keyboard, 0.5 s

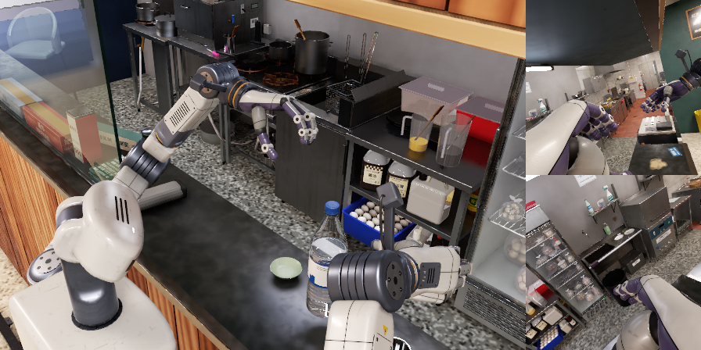R 236 502 607, 5 49 87, 99 8 -10, 96, tips 15 -12 123, 21 106 124, 4 106 125, -13 107 122, -28 104 102. L 50 455 853, 35 71 -61, -78 58 23, 58, tips 15 -11 124, 21 -83 125, 4 -83 125, -12 -84 122, -27 -86 109. Base. Camera 925, 0 52 85, 100 0 0

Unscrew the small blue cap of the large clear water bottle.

R> a2 f68 w92 i3 q16 l1 L> d26 f32 w16 i19 e7 l4
